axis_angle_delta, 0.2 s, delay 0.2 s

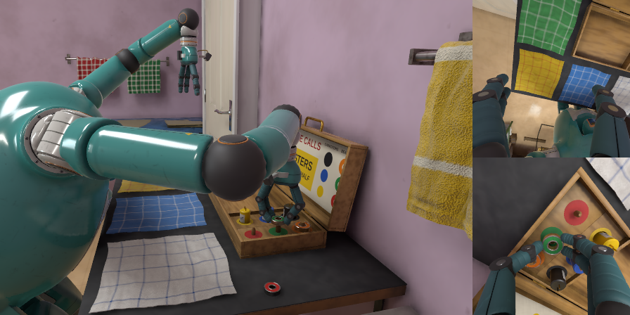R 505 -296 76, 0 1 -100, -54 84 1, 26, tips 0 -21 145, 12 22 146, -12 22 146. L 468 241 347, 0 0 -100, 0 -100 0, 126, tips 0 75 145, 12 -74 147, -12 -74 147. Base. Camera 80 -899 413, 44 86 -25, 89 -45 2

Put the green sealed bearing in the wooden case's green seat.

right position: 0.3 0.2 -0.3; rotation: 0.21 -0.82 0.53 0.2; gripper: 1.1; thumb: 0.0 0.9 -0.3; index: 0.0 -0.8 -0.2; middle: 0.0 -0.9 -0.3
left position: 0.0 0.0 0.0
base: 0.0 0.0 0.0
